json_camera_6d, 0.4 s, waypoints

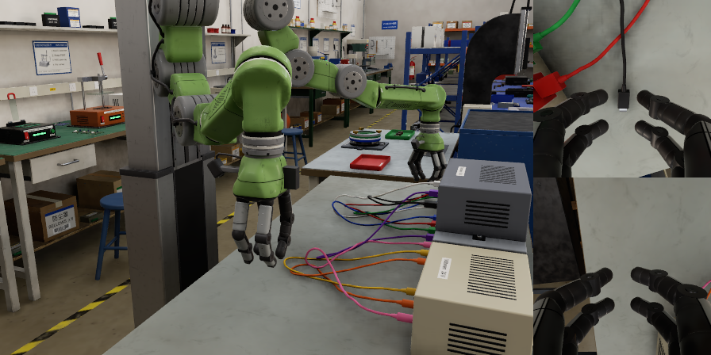R -3 111 744, 1 97 25, 41 -23 88, 18, tips 19 -17 146, 18 17 147, -18 17 146, -18 -17 147. L 516 1 1608, 1 97 25, -65 -18 74, 29, tips 19 23 147, 18 -23 147, -18 -23 147, -18 23 147. Base. Camera 487, -2 -97 -25
{"right": {"position": [-0.003, 0.111, 0.744], "rotation": [-0.913, -0.091, 0.399, 0.409, -0.229, 0.883], "gripper": 0.018, "thumb": [0.019, -0.017, 0.146], "index": [0.018, 0.017, 0.147], "middle": [-0.018, 0.017, 0.146], "ring": [-0.018, -0.017, 0.147]}, "left": {"position": [0.516, 0.001, 1.608], "rotation": [-0.759, 0.170, -0.628, -0.651, -0.178, 0.738], "gripper": 0.029, "thumb": [0.019, 0.023, 0.147], "index": [0.018, -0.023, 0.147], "middle": [-0.018, -0.023, 0.147], "ring": [-0.018, 0.023, 0.147]}, "base": [0.000, 0.000, 0.000]}

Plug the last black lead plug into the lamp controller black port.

{"right": {"position": [-0.003, 0.112, 0.744], "rotation": [-0.913, -0.089, 0.399, 0.409, -0.229, 0.883], "gripper": 0.018, "thumb": [0.019, -0.017, 0.146], "index": [0.018, 0.018, 0.147], "middle": [-0.018, 0.017, 0.147], "ring": [-0.018, -0.017, 0.147]}, "left": {"position": [0.503, 0.063, 1.616], "rotation": [-0.764, 0.170, -0.622, -0.645, -0.179, 0.743], "gripper": 0.030, "thumb": [0.019, 0.022, 0.147], "index": [0.018, -0.024, 0.147], "middle": [-0.018, -0.023, 0.146], "ring": [-0.018, 0.022, 0.147]}, "base": [0.000, 0.000, 0.000]}
